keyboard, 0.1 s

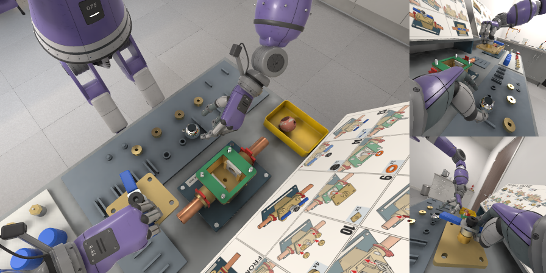R -109 462 85, 30 89 35, 81 -43 39, 0, tips 16 45 121, 24 52 124, 5 41 119, -11 43 56. L -9 550 334, -72 70 3, 4 0 100, 37, tips 15 -11 124, 15 -83 125, 6 -43 74, -10 -40 66. Base. Camera 605, -2 88 48, 100 2 0

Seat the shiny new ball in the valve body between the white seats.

R> thumb -1 1 -1 L> a2 f3 x1
